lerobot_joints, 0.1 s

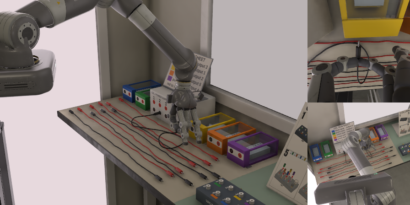R joints -43 73 -41 86 35 58 37, 612 116 825, -10 -11 -99, 36 -93 7, 0, tips 0 -13 158, 30 95 176, 0 8 160, -30 95 176. Torso joints 888. Base. Camera 293 -1493 1590, 13 92 -36, 99 -14 -1
{"j1.pos": -42.5, "j2.pos": 73.0, "j3.pos": -41.5, "j4.pos": 86.0, "j5.pos": 35.1, "j6.pos": 57.7, "j7.pos": 37.1, "grip.pos": 0, "thumb_x.pos": 0.0, "thumb_y.pos": -12.9, "thumb_z.pos": 157.6, "index_x.pos": 30.3, "index_y.pos": 95.1, "index_z.pos": 176.4, "middle_x.pos": 0.0, "middle_y.pos": 7.8, "middle_z.pos": 159.9, "ring_x.pos": -30.3, "ring_y.pos": 95.1, "ring_z.pos": 176.5, "t1.pos": 887.8, "forward.pos": 0.0, "left.pos": 0.0, "turn_left.pos": 0.0}

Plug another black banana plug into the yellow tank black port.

{"j1.pos": -42.1, "j2.pos": 73.7, "j3.pos": -41.0, "j4.pos": 84.9, "j5.pos": 34.9, "j6.pos": 57.1, "j7.pos": 36.3, "grip.pos": 0, "thumb_x.pos": 0.0, "thumb_y.pos": -7.3, "thumb_z.pos": 154.4, "index_x.pos": 30.3, "index_y.pos": 95.0, "index_z.pos": 176.5, "middle_x.pos": 0.0, "middle_y.pos": -1.2, "middle_z.pos": 154.6, "ring_x.pos": -30.3, "ring_y.pos": 95.0, "ring_z.pos": 176.5, "t1.pos": 887.8, "forward.pos": 0.0, "left.pos": 0.0, "turn_left.pos": 0.0}
